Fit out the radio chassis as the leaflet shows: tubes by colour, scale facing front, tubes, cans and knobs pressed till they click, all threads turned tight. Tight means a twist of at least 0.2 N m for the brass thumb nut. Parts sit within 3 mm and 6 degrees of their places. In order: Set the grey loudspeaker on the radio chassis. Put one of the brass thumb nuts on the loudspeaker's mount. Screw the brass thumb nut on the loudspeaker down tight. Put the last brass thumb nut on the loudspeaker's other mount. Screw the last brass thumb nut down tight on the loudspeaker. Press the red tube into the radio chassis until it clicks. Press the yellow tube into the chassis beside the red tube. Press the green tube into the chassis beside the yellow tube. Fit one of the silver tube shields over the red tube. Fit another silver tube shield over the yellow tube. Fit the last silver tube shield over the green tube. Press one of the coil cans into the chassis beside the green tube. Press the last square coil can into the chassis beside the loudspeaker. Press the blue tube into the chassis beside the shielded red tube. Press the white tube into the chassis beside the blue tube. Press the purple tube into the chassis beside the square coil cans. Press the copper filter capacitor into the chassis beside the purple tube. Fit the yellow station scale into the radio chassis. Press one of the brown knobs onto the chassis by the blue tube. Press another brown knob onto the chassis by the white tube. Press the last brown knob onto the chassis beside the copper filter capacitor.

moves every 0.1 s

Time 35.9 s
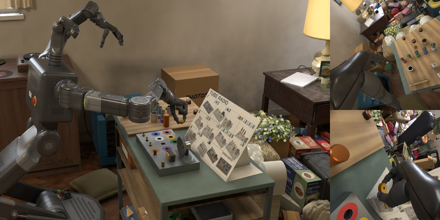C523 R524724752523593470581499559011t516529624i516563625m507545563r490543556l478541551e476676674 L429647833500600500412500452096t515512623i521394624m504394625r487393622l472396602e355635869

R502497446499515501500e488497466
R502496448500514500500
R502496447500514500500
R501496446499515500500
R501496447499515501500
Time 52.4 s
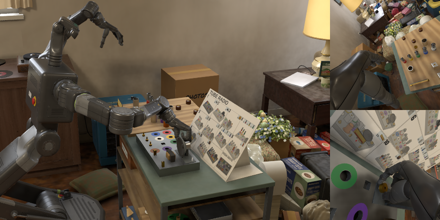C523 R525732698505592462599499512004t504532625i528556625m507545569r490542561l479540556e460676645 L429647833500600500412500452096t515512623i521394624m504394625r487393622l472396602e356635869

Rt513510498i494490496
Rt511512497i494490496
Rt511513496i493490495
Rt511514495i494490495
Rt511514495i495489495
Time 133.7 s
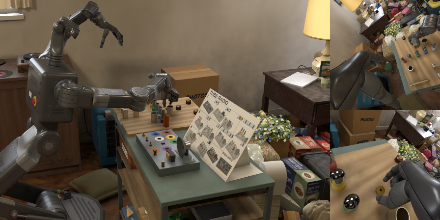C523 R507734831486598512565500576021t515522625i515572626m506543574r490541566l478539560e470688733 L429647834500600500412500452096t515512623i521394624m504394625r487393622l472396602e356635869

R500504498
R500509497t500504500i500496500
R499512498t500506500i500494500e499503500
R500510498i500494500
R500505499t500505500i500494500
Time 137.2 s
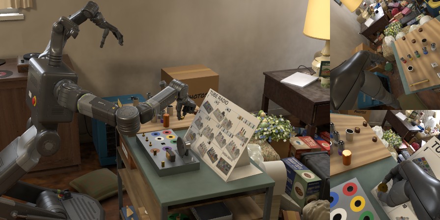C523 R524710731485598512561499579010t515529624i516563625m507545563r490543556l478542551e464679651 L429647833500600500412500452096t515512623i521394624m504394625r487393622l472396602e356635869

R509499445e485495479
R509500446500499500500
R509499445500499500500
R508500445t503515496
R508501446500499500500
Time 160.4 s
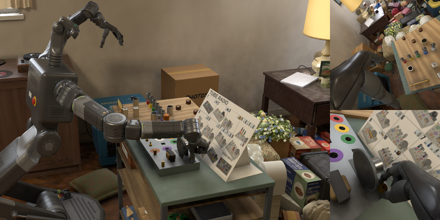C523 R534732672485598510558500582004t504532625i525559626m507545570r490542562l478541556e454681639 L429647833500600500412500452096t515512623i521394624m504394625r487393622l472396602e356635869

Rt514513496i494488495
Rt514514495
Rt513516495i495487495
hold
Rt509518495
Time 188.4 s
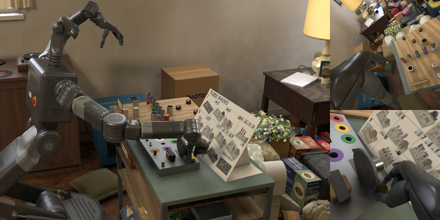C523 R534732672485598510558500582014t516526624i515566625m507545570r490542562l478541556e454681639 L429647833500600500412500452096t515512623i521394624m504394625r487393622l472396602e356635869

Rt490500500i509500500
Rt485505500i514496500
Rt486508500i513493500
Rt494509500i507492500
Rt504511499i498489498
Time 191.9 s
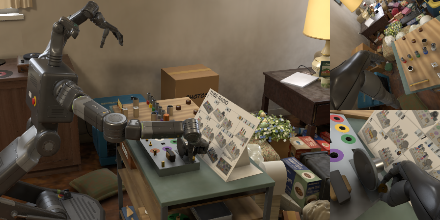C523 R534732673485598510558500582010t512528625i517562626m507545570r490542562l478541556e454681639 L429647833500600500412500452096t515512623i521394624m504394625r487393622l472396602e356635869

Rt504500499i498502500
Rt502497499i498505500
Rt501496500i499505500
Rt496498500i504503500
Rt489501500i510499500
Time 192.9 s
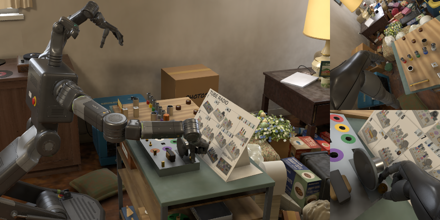C523 R534732672485598510558500582002t500534625i530557625m507545570r490542562l478541556e454681639 L429647833500600500412500452096t515512623i521394624m504394625r487393622l472396602e356635869

Rt514509499i493489496
Rt513509499
Rt513509498i494490495
Rt514511497i494490495
Ri493489495
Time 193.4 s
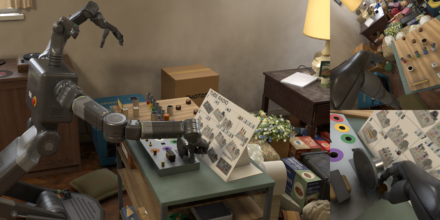C523 R534732672485598510558500582004t504532625i526558625m507545570r490542562l478541556e454681639 L429647833500600500412500452096t515512623i521394624m504394625r487393622l472396602e356635869

Rt514513496
Rt514515495i494488495
Rt513516495
Ri497486495
Rt504501499i497501500
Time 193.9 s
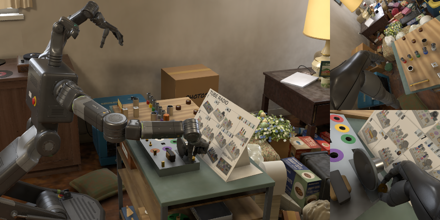C523 R534732673485598510558500582010t514528625i517562626m507545570r490542562l478541556e454681639 L429647833500600500412500452096t515512623i521394624m504394625r487393622l472396602e356635869

Rt502498499i498504500
Rt502497500i499505500
Rt499497500i502504500
Rt492500500i508501500
Rt486504500i513496500
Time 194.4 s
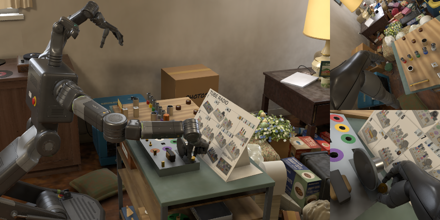C523 R534732672485598510558500582016t515525625i517567626m507545570r490542562l478541556e454681639 L429647833500600500412500452096t515512623i521394624m504394625r487393622l472396602e356635869

Rt485508500i514493500
Rt491508499i507492499
Rt501511499i499490498
Rt509513498i493487496
Rt512514498i492486495
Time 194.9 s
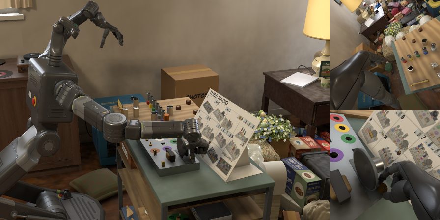C523 R534732672485598510558500582001t501535624i529557625m507545570r490542562l478541556e454681639 L429647833500600500412500452096t515512623i521394624m504394625r487393622l472396602e356635869

Rt513509500i494490497
Rt513509499
Rt514510498i494490496
Rt514511497i494489495
Rt515512496i494489494
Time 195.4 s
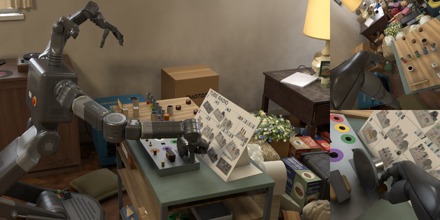C523 R534732672485598510558500582005t504532625i524559626m507545570r490542562l478541556e454681639 L429647833500600500412500452096t515512623i521394624m504394625r487393622l472396602e356635869

Ri494488494
Rt513515495i495487495
Rt512517494i497486495
hold
Rt503499499i498502500
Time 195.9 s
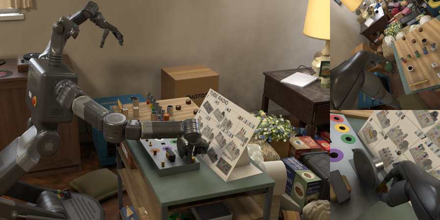C523 R534732673485598510558500582010t515528625i516562625m507545570r490542562l478541556e454681639 L429647833500600500412500452096t515512623i521394624m504394625r487393622l472396602e356635869

Rt501496499i499505500
Rt500497500i500505500
Rt494498500i505503500
Rt488502500i511499500
Rt485507500i514494500
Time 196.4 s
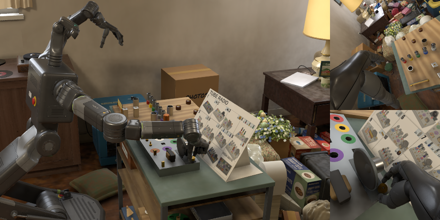C523 R534732672485598510558500582016t512525624i519567625m507545570r490542562l478541556e454681639 L429647833500600500412500452096t515512623i521394624m504394625r487393622l472396602e356635869

Rt489509500i511492500
Rt497510500i503491499
Rt506512499i495488497
Rt512514498i492486495
Rt513509499i493489496
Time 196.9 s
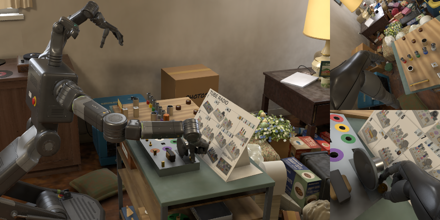C523 R534732672485598510558500582001t501535624i529557625m507545570r490542562l478541556e454681639 L429647833500600500412500452096t515512623i521394624m504394625r487393622l472396602e356635869

Rt513509499
Rt513509498i494490496
Rt513511497i494489495
Rt514512496i494489495
Rt514514496i494488495
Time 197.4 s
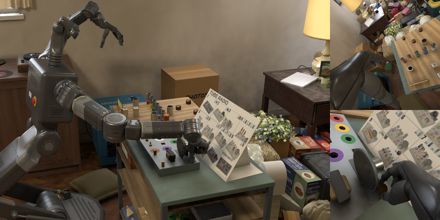C523 R534732673485598510558500582006t505531625i524559625m507545570r490542562l478541556e454681639 L429647833500600500412500452096t515512623i521394624m504394625r487393622l472396602e356635869

Rt514515495i495488495
Ri496487495
hold
Rt504500499i497502500
Rt502498499i498504500
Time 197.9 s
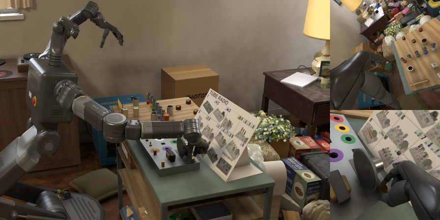C523 R534732673485598510558500582011t515528625i516562625m507545570r490542562l478541556e454681639 L429647833500600500412500452096t515512623i521394624m504394625r487393622l472396602e356635869

Rt502497500i499505500
Rt497498500i503503500
Rt490500500i509500500
Rt485505500i514496500
Rt486508500i513493500
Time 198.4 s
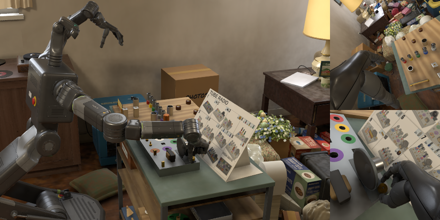C523 R534732672485598510558500582014t506526624i524565626m507545570r490542562l478541556e454681639 L429647833500600500412500452096t515512623i521394624m504394625r487393622l472396602e356635869

Rt493509500i506492500
Rt504511499i498489498
Rt511514499i492486496
Rt512514498i492486495
Rt514509499i494490496
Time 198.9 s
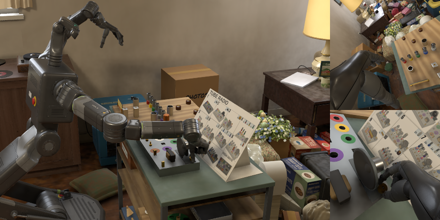C523 R534732672485598510558500582001t501535625i528557625m507545570r490542562l478541556e454681639 L429647833500600500412500452096t515512623i521394624m504394625r487393622l472396602e356635869

hold
Rt514510497i494490495
Rt514511497i493489495
Rt514512496i493489495
Rt514514496i494488495
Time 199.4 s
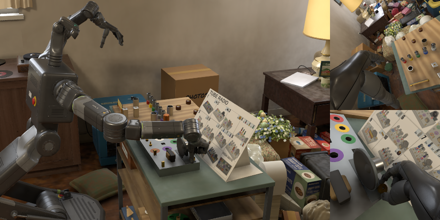C523 R534732673485598510558500582007t506530625i523560626m507545570r490542562l478541556e454681639 L429647833500600500412500452096t515512623i521394624m504394625r487393622l472396602e356635869

Rt513516495
Rt511517495i497486495
Rt509518494
Rt504512496i500490497
Rt502502498i500500499
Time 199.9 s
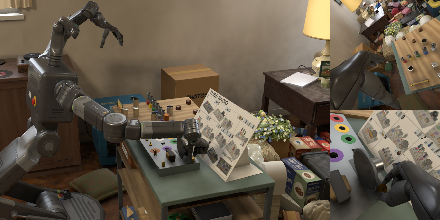C523 R534732673485598510558500582010t515528625i515562626m507545570r490542562l478541556e454681639 L429647833500600500412500452096t515512623i521394624m504394625r487393622l472396602e356635869

Rt501496500i499506500
Rt501497500
Ri500503500
Rt499499500i501501500
hold
Rt500501500
Rt500501500i499501500m500500502r500500502l500499501
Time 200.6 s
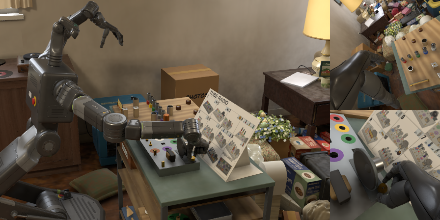C523 R534732672485598510558500582016t515525624i516567625m507545570r490542562l478541556e454681639 L429647833500600500412500452096t515512623i521394624m504394625r487393622l472396602e356635869

Rr500498504l500498503
Rm500500502l500499502
Rt499505500i500495500m500499503r500499502l501499502
hold
Rt500505500i501494500
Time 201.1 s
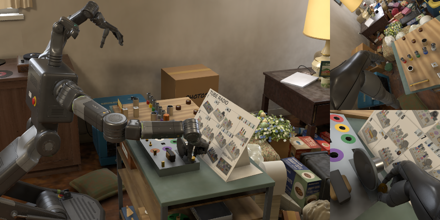C523 R534732672485598510558500582012t515527625i515565626m507544574r490540566l479539559e454681639 L429647833500600500412500452096t515512623i521394624m504394625r487393622l472396602e356635869

Rt500500499l500500501
Rt501506498i501494498
Rt501512497i501489497m500500497r500500497l500500498
Rt501517496i502486495l501500497
Rt501516496m500500497r500500497
Rm500500497r500500497l501501497
Rm500500497r500500497
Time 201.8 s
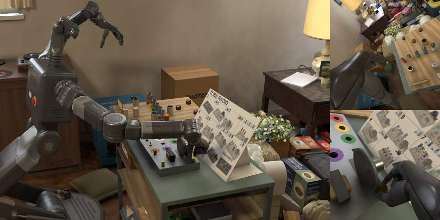C523 R534732672485598510558500582009t515529624i515563625m507544571r490540563l479539557e454681639 L429647833500600500412500452096t515512623i521394624m504394625r487393622l472396602e356635869

Rm500500497r500500497l500500498
Rm500500497r500500497l500500498
hold
Rm500500497r500501498l500501498
hold
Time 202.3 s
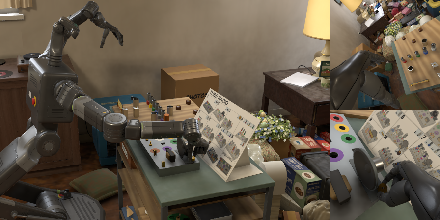C523 R534732672485598510558500582010t515529624i516563625m507544566r490540558l479540553e454681639 L429647833500600500412500452096t515512623i521394624m504394625r487393622l472396602e356635869

Rm500500497r500501498l500501498
hold
hold
Rm500501499r499502499l500501500
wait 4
Rt501508498i501493498m500500501r500500501l500500501
Rt500496500i500504500m500500502r500499502
Rt498495500i501505500m500500503r500499502l500499502
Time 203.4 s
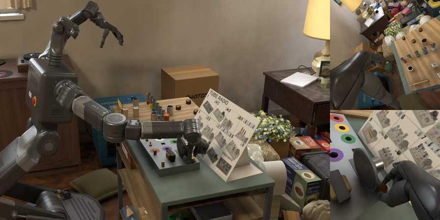C523 R534732672485598510558500582011t516528624i515563625m507545563r490542557l478542552e454681639 L429647833500600500412500452096t515512623i521394624m504394625r487393622l472396602e356635869

Rt493497500i506503500r500499502l501499502
Rt488502500i512498500m500500502r500500502
Rt486506500i513494500m500499502r500500502l501500502
Rt491508500i509492500
Rt500510500i501491499m500500502r500500501
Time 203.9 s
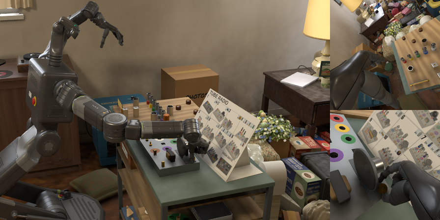C523 R534732672485598510558500582008t500530625i530562625m507544567r490541560l479541555e454681639 L429647833500600500412500452096t515512623i521394624m504394625r487393622l472396602e356635869

Rt508513499i494487497r500500501
Rt512515498i492485495l500500501
Rt513510499i494489496
hold
Rt513510497i494490495m500500501
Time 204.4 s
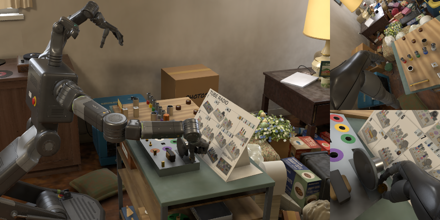C523 R534732672485598510558500582003t503533625i527557625m507544568r490541561l478541556e454681639 L429647833500600500412500452096t515512623i521394624m504394625r487393622l472396602e356635869

Rt514511497i494489495r500500501
Rt514512496i493489495
Rt514514496i494488495
Rt513515495i494487495
Rt512517495
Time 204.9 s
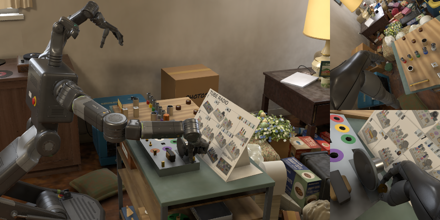C523 R534732673485598510558500582010t511528625i519561625m507544569r490541562l478541556e454681639 L429647833500600500412500452096t515512623i521394624m504394625r487393622l472396602e356635869

Ri499486495
Rt503500499i499502500
Rt501497499i499505500
Rt500496500i499505500
Rt496498500i504503500
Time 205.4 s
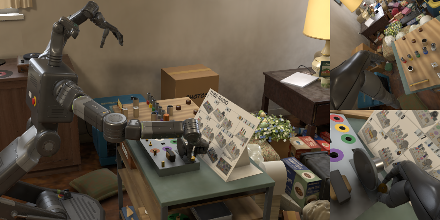C523 R534732672485598510558500582015t516525624i515566625m507545569r490541562l478541556e454681639 L429647833500600500412500452096t515512623i521394624m504394625r487393622l472396602e356635869

Rt489501500i510500500
Rt485505500i514495500
Rt486507500i512493500
Rt495509500i505492499
Rt505512499i497489497
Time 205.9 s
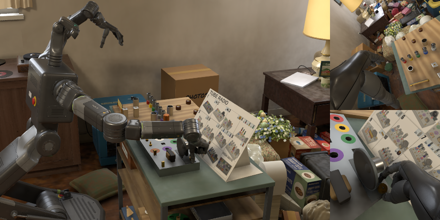C523 R534732672485598510558500582006t499531625i531560625m507544569r490541562l478541556e454681639 L429647833500600500412500452096t515512623i521394624m504394625r487393622l472396602e356635869

Rt512515498i493485496
Rt514510499i493489497
hold
Rt513510498i493489495
Rt513511497i494489495
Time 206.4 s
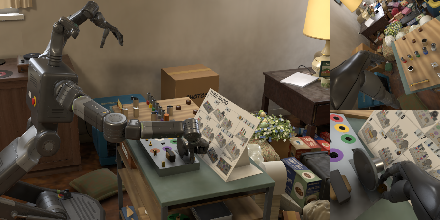C523 R534732672485598510558500582004t504532625i526558626m507544569r490541562l478541556e454681639 L429647833500600500412500452096t515512623i521394624m504394625r487393622l472396602e356635869

Rt514512496i494489494
Rt514514495i495488494
Rt513515495i495488495
Rt512517495
Ri498486495
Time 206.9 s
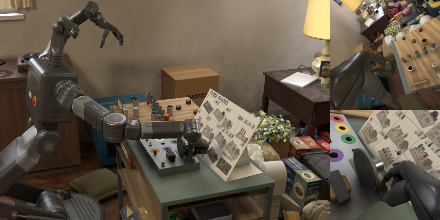C523 R534732673485598510558500582010t512528625i518561625m507544569r490541562l478541556e454681639 L429647833500600500412500452096t515512623i521394624m504394625r487393622l472396602e356635869

Rt504501499i497501500
Rt503498499i498504500
Rt502496499i498505500
Rt498497500i501504500
Rt491499500i507501500
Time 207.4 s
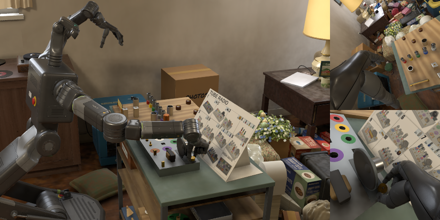C523 R534732672485598510558500582015t517525624i515566625m507545569r490541562l478541556e454681639 L429647833500600500412500452096t515512623i521394624m504394625r487393622l472396602e356635869

Rt486504500i513497500
Rt485507500i514493500
Rt491508500i508492499
Rt501511500i500490498
Rt510514499i494487497
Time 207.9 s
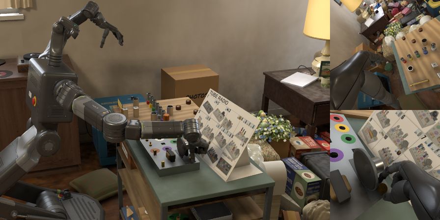C523 R534732672485598510558500582003t500533625i530558625m507544569r490541562l478541556e454681639 L429647833500600500412500452096t515512623i521394624m504394625r487393622l472396602e356635869

Rt512514498i492486496
Rt514509499i494489497
Rt513509498
Rt514510498i494490495
Rt514511497i493489494
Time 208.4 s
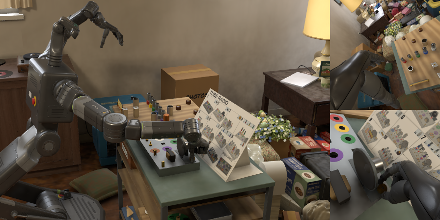C523 R534732672485598510558500582004t504532625i527557626m507544569r490541562l478541556e454681639 L429647833500600500412500452096t515512623i521394624m504394625r487393622l472396602e356635869

Rt514513496i493489494
Rt514515495
Rt513516495i496487495
Ri497486495
hold
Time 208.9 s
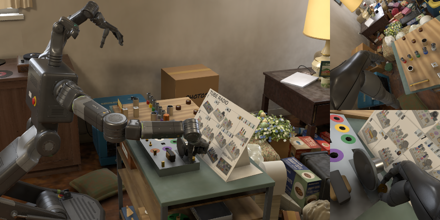C523 R534732673485598510558500582010t513528625i518561625m507544569r490541562l478541556e454681639 L429647833500600500412500452096t515512623i521394624m504394625r487393622l472396602e356635869

Rt504499499i497503500
Rt503496499i498506500
hold
Rt495498500i505503500
Rt488502500i511498500
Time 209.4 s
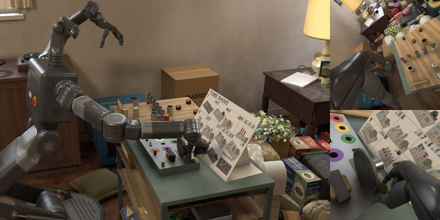C523 R534732672485598510558500582016t515525624i516567625m507544569r490541562l478541556e454681639 L429647833500600500412500452096t515512623i521394624m504394625r487393622l472396602e356635869

Rt484506500i514494500
Rt488508500i511492500
Rt497509500i503491499
Rt507512499i496488497
Rt511514498i492486495
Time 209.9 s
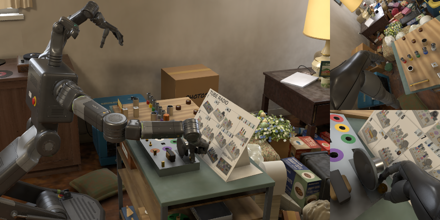C523 R534732672485598510558500582003t501533624i530557625m507544569r490541562l478541556e454681639 L429647833500600500412500452096t515512623i521394624m504394625r487393622l472396602e356635869

Rt513510499i493490496
Rt513509499
hold
Rt514511497i495490495
R499499500t514512496i494489495
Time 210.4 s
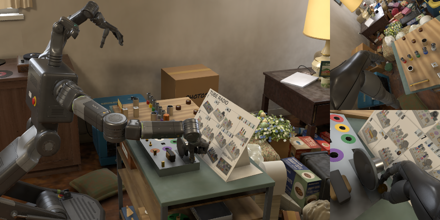C523 R534732672485598510558500582004t503532625i526558625m507544569r490541562l478541556e454681639 L429647833500600500412500452096t515512623i521394624m504394625r487393622l472396602e356635869

Rt515513496i494489495
Rt515514496i495488495
Ri496487495
Rt513516495
Rt509515496i500487496
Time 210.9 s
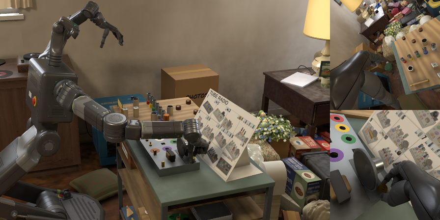C523 R534732673485598510557500582009t509529625i516562625m507544569r490541562l478541556e454681639 L429647833500600500412500452096t515512623i521394624m504394625r487393622l472396602e356635869

Rt508507498i501494498
Rt507498500i499503500
Rt507495500i498506500
hold
hold
